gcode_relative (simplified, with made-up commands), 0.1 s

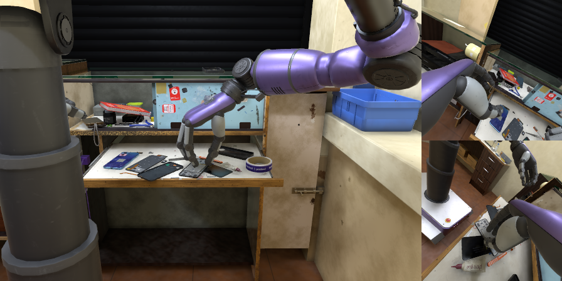R 556 -253 39, -1 5 -100, -18 98 5, 22, tips 26 58 218, 37 106 220, 7 106 219, -22 107 213, -48 111 191. L 538 168 221, 57 -64 -51, -77 -64 -5, 86, tips 26 -26 218, 37 -138 219, 7 -138 219, -22 -139 213, -48 -143 191. Camera -452 -272 434, 95 -1 -31, -1 -100 0

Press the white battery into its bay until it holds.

T1 G91 G1 X0.2 Y0.1 Z-0.7 A0.0 B0.0 C0.0 S21.7
T2 G91 G1 X0.0 Y0.0 Z0.0 A0.0 B0.0 C0.0 S86.2
